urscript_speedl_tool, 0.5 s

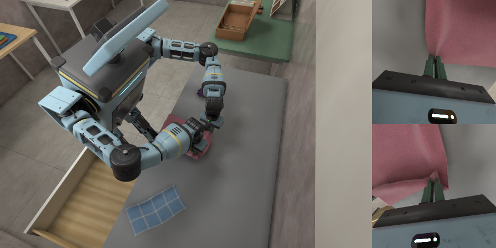R 10 904 461, 1 100 0, 82 -1 -57, 5. L 98 908 591, 0 100 0, -84 0 54, 5. Base. Camera 1792, -3 82 57, 100 4 0

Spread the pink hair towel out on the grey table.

speedl(in_tool([-0.008, 0.050, -0.149, -0.28, -0.10, -0.65]), a=5) # right
rq_move(244) # right
speedl(in_tool([-0.029, -0.015, -0.151, 0.28, -0.03, -0.13]), a=5) # left
rq_move(246) # left
set_base([0.000, 0.000, 0.000])
